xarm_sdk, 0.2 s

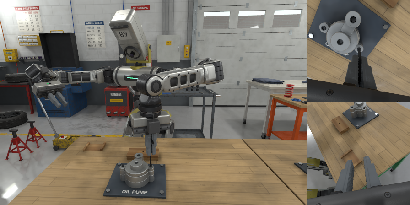R 470 -131 212, 0 77 -64, 100 0 0, 21. L 496 328 121, 0 0 -100, -70 72 0, 5. Base. Camera 911 562 404, -85 -45 -26, -47 88 -1
right.set_servo_cartesian([470.1, -131.4, 212.3, 179.8, -50.0, 89.9])
right.set_gripper_position(158)
left.set_servo_cartesian([495.8, 328.2, 121.3, -180.0, -0.1, -136.0])
left.set_gripper_position(35)
base.move(0.0, 0.0, 0.0)

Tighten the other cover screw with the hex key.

right.set_servo_cartesian([469.9, -131.2, 211.8, 179.8, -50.0, 89.9])
left.set_servo_cartesian([494.3, 329.2, 121.0, -180.0, -0.1, -109.0])
left.set_gripper_position(0)
